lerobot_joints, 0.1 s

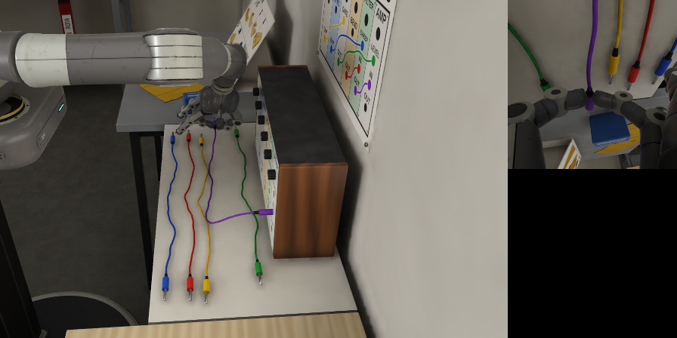R joints 12 82 67 97 -83 55 -122, 493 410 54, -16 37 -92, -99 -3 16, 6, tips 0 -19 159, 30 100 175, 0 10 161, -30 102 173. Torso joints 838. Camera 563 -949 835, 3 82 -57, 100 -2 3
{"j1.pos": 12.2, "j2.pos": 82.4, "j3.pos": 67.3, "j4.pos": 96.6, "j5.pos": -82.9, "j6.pos": 55.3, "j7.pos": -121.8, "grip.pos": 4, "thumb_x.pos": 0.0, "thumb_y.pos": -18.5, "thumb_z.pos": 159.1, "index_x.pos": 30.3, "index_y.pos": 99.6, "index_z.pos": 174.6, "middle_x.pos": 0.0, "middle_y.pos": 10.3, "middle_z.pos": 160.8, "ring_x.pos": -30.3, "ring_y.pos": 102.2, "ring_z.pos": 173.4, "t1.pos": 837.8}

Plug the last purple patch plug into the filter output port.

{"j1.pos": 20.4, "j2.pos": 78.9, "j3.pos": 66.9, "j4.pos": 106.2, "j5.pos": -88.0, "j6.pos": 50.0, "j7.pos": -104.8, "grip.pos": 0, "thumb_x.pos": 0.0, "thumb_y.pos": -2.9, "thumb_z.pos": 149.2, "index_x.pos": 30.3, "index_y.pos": 98.6, "index_z.pos": 175.2, "middle_x.pos": 0.0, "middle_y.pos": -13.2, "middle_z.pos": 145.0, "ring_x.pos": -30.3, "ring_y.pos": 99.8, "ring_z.pos": 174.0, "t1.pos": 839.5}
